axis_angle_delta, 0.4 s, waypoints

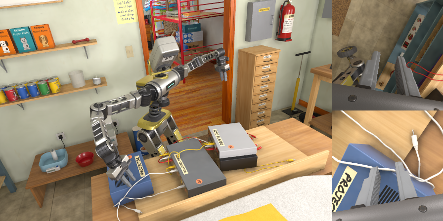R 253 -655 143, 33 19 -92, 7 -98 -17, 25. L 344 402 272, 16 5 -99, 88 -45 12, 24. Base. Camera 849 -1180 897, -50 73 -47, 85 51 -10

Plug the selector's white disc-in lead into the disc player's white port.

right position: 3.2 -3.9 -2.4; rotation: -0.50 0.86 0.09 15.0
left position: 0.0 0.0 0.0
base: 0.0 0.0 0.0
